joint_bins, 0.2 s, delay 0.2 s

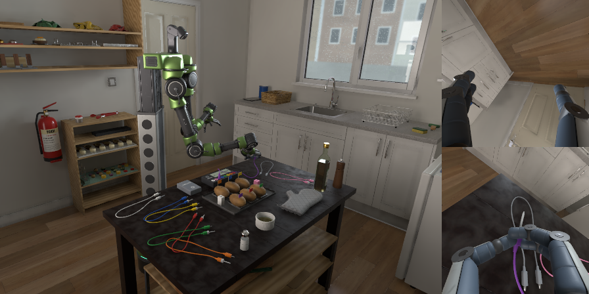R joints -8 10 94 42 -106 6, 574 -6 846, 50 62 -61, 85 -23 47, 0, tips 0 -6 127, 12 -1 126, -12 13 131. L joints 62 -1 117 -30 -104 -46, 251 656 871, 29 58 -76, -89 -12 -44, 126, tips 0 75 145, 12 -74 147, -12 -74 147. Torso joints 588. Base. Camera 357 -1880 1549, -1 95 -32, 100 2 2

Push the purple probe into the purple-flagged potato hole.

136 120 141 130 129 152 0 128 126 130 128 130 129 128 130 129 128 128 128 128 128 128 255 128 128 128 128 128 128 128 128 128 128 128 128 128
